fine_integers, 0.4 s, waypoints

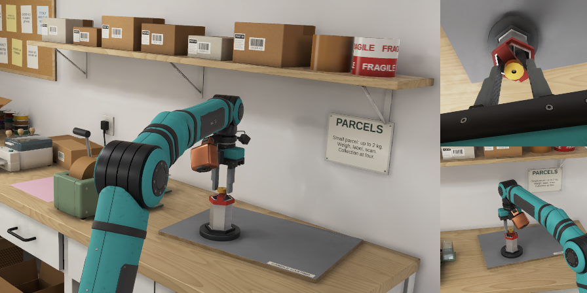R 796 274 1014, 0 -1 -100, 13 -99 1, 37. Camera -398 -683 1471, 76 62 -22, 64 -77 5
79622,27428,101407,31256,1995,-40,3706

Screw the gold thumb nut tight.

79682,27403,101330,31253,1971,-63,1506
